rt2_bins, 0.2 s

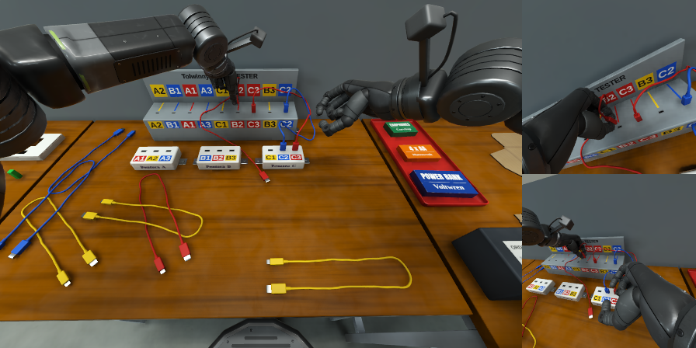R 534 -114 191, 4 71 -71, 100 -5 0, 15, tips 17 26 107, 17 68 108, 7 44 74, -10 40 66, -21 39 60. L 735 75 133, 9 -15 -98, -99 -14 -7, 0, tips 10 -40 124, 19 -56 126, 6 -45 63, -10 -43 56, -22 -42 51. Base. Head 0 36. Camera 201 -1 422, 64 0 -77, 0 -100 0

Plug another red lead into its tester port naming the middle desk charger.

0 128 128 128 128 128 128 215 128 128 128 128 128 128 128 128 128 128 128 128 128 128 128 128 128 131 128 128 125 255 128 128 128 128 128 128 128 128 128 128 128 128 128 128 128 128 128 128 128 128
